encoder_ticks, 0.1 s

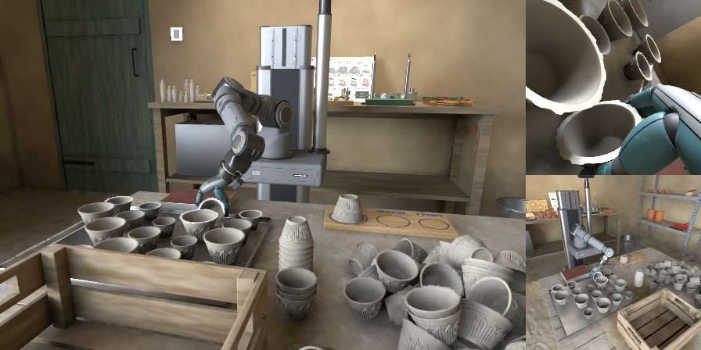R joints 31 69 57 76 96 -96 -56, 526 -77 43, -19 1 -98, -3 -100 0, 49, tips 13 5 105, 17 68 105, 3 65 105. Torso joints 243. Base. Camera 1384 247 379, -95 -21 -25, -22 98 0
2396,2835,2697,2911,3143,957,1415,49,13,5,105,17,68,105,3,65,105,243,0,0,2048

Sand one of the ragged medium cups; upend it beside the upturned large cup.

2369,2861,2682,2861,3144,939,1364,34,14,19,104,17,61,104,3,60,104,243,0,0,2048
